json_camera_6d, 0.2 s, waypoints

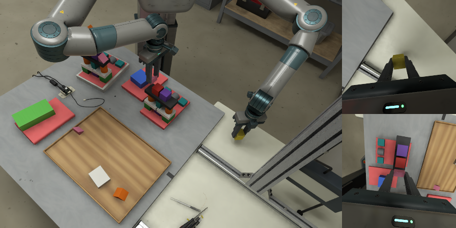R -81 -163 1053, -11 56 82, -62 61 -50, 38. L 321 95 1132, -10 56 82, 98 -8 18, 38. Base. Camera 1015, 11 -56 -82
{"right": {"position": [-0.081, -0.163, 1.053], "rotation": [0.781, 0.559, -0.279, -0.615, 0.611, -0.499], "gripper": 0.038}, "left": {"position": [0.321, 0.095, 1.132], "rotation": [-0.161, -0.823, 0.545, 0.981, -0.075, 0.177], "gripper": 0.038}, "base": [0.000, 0.000, 0.000]}

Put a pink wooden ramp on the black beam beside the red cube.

{"right": {"position": [-0.082, -0.160, 1.058], "rotation": [0.781, 0.559, -0.279, -0.615, 0.610, -0.499], "gripper": 0.028}, "left": {"position": [0.321, 0.095, 1.132], "rotation": [-0.161, -0.823, 0.545, 0.982, -0.076, 0.176], "gripper": 0.000}, "base": [0.000, 0.000, 0.000]}
